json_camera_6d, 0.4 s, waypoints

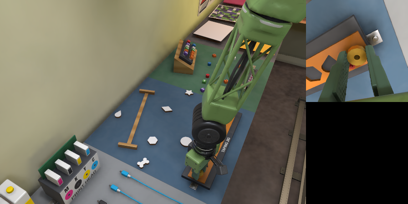R 149 236 826, 1 74 67, -70 48 -53, 28. Base. Camera 753, -1 -74 -67
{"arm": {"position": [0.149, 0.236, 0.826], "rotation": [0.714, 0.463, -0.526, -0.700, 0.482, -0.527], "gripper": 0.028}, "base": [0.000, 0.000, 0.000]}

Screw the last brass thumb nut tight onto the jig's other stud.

{"arm": {"position": [0.149, 0.235, 0.825], "rotation": [0.140, 0.658, -0.740, -0.990, 0.100, -0.099], "gripper": 0.000}, "base": [0.001, 0.000, 0.000]}
